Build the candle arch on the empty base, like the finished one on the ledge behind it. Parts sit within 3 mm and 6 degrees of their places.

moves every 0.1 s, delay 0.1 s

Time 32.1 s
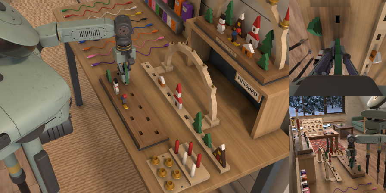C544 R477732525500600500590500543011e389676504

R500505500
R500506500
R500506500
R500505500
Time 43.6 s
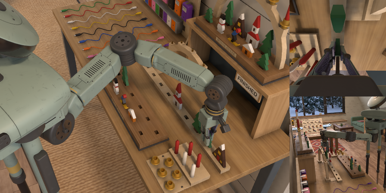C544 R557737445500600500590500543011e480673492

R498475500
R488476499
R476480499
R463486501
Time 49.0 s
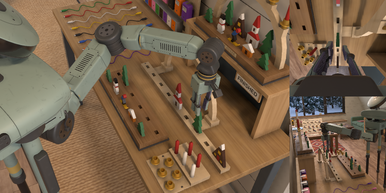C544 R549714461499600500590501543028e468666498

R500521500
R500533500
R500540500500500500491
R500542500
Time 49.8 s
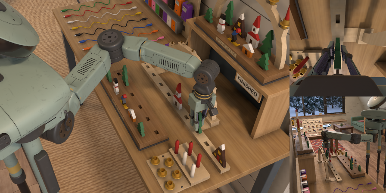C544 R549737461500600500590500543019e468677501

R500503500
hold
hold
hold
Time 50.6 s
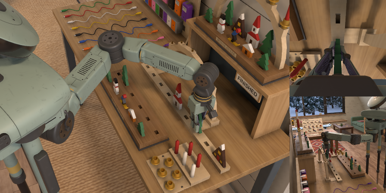C544 R549738461500600500590500543011e468677501

R498476501
R489478503
R477482506
R464487509
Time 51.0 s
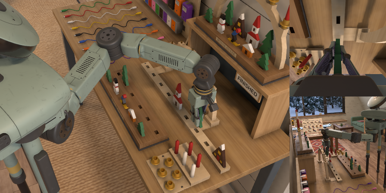C544 R549730461500600500590500543011e466673501

R456492511
R452496512
R448499514
R447501514
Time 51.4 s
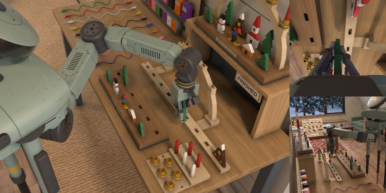C544 R531726466501600500590499543011e451671507

R449504513
R453507512
R461509510
R470509507
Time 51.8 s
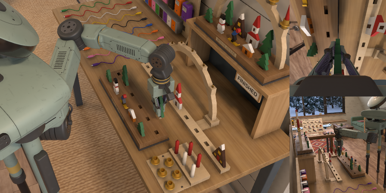C544 R511727471501600500590499543011e430672511

R481508504
R491505502
hold
R500500500
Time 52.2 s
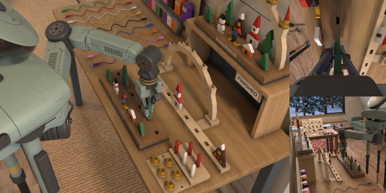C544 R502730473500600500590500543011e420674511

hold
hold
R500502500
R500505501
R499507500
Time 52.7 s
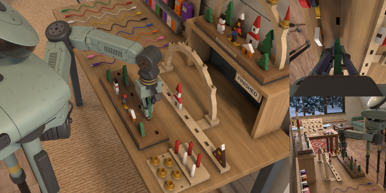C544 R502730473500600500590500543011e420674511

R499506500
R500506500
R500506500
R500506500
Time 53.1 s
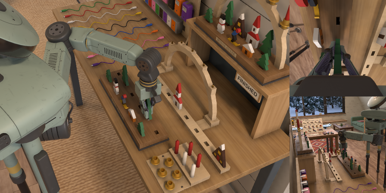C544 R502733473500600500590500543011e420675512

R500505500
R500504500
hold
R500500500
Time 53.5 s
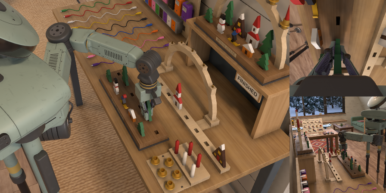C544 R502735473500600500590500543011e420676512

hold
R500500500500500499510
R500500500500500499507
hold
hold
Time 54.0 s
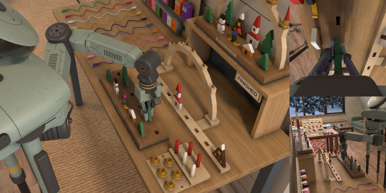C544 R502735473501600500590499543017e420677512

R501498498500500500510
R505490490
R510480479
R518475467
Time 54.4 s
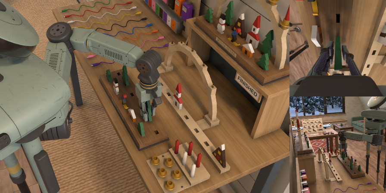C544 R503733471501600500590499543028e421676512

R525475461
R534479460
R540484463
R546487465
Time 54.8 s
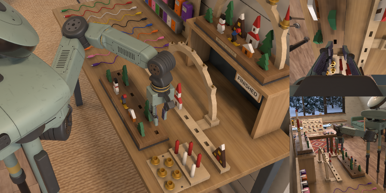C544 R514723456501600500590499543028e438668509

R549490468
R550493471
R552495471
R552497473
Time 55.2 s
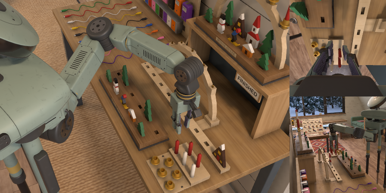C544 R534719443500600500590500543028e461663500

R552498474
R553499475
R550500476
R541501481
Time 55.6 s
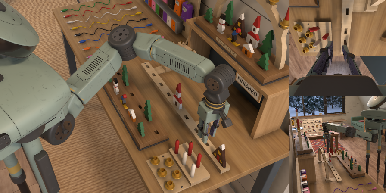C544 R555718432500600500590500543028e481664487

R529501487
R516501495
R506501499
hold
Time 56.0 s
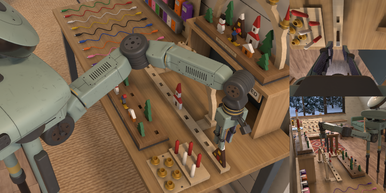C544 R566718427500600500590500543028e491665478

hold
R500508501
R500517501
R500528501
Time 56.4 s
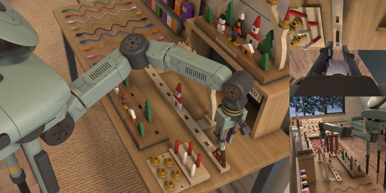C544 R566720427501600500590499543028e491666478

R500534500500500500491
R500535500
R500532500
R500522500
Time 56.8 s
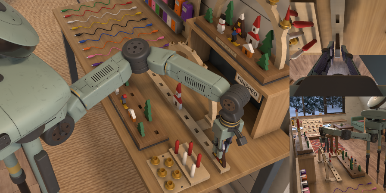C544 R566733427500600500590499543019e492672480

R500514500500500500481
R500506500
R500503499
hold
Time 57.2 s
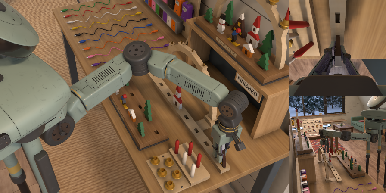C544 R566739427500600500590499543011e493675480

hold
hold
R500500500
R500495500
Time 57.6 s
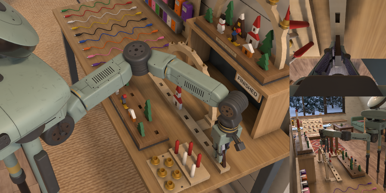C544 R566739427501600500590499543011e493675480

R500489500
R500480500
R498476502
R491476511
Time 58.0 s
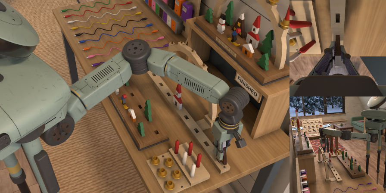C544 R566735427501600500590499543011e492673480

R482481521
R472485531
R466488537
R462491541
